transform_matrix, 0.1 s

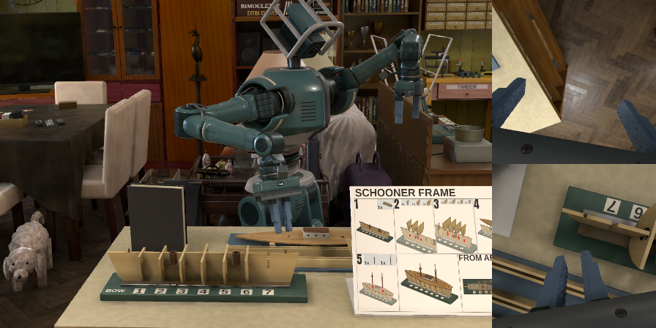R 417 -586 142, 31 -14 -94, -42 -91 0, 18. L 405 101 317, 0 0 -100, 0 100 0, 110. Base. Camera 1262 -1717 667, -63 74 -25, 76 65 -2
right matrix: 0.856 -0.416 0.308 0.417 -0.393 -0.910 -0.136 -0.586 0.336 -0.005 -0.942 0.142; gripper: 0.018
left matrix: -1.000 -0.002 0.001 0.405 -0.002 1.000 0.000 0.101 -0.001 0.000 -1.000 0.317; gripper: 0.110
base: 0.000 0.000 0.000

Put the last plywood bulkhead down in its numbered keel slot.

right matrix: 0.908 -0.260 0.327 0.431 -0.247 -0.966 -0.081 -0.560 0.337 -0.007 -0.941 0.140
